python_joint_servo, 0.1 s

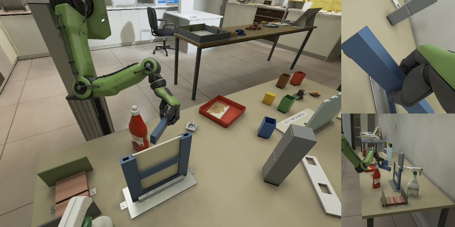R joints 9 32 107 -89 14, 483 -419 1072, -17 -38 -91, 94 -34 -4, 17, tips 15 29 125, 24 61 126, 6 62 125, -10 43 55. Torso joints 905. Base. Camera 527 -920 1517, -4 78 -63, 100 7 1
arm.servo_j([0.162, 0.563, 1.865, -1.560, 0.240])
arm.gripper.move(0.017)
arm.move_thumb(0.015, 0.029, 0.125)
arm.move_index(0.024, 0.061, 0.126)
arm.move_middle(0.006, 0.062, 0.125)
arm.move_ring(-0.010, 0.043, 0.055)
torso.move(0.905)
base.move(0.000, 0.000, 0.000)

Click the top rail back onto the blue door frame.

arm.servo_j([0.243, 0.640, 1.838, -1.689, 0.319])
arm.gripper.move(0.002)
arm.move_thumb(0.017, 0.043, 0.121)
arm.move_index(0.022, 0.052, 0.123)
arm.move_middle(0.006, 0.058, 0.123)
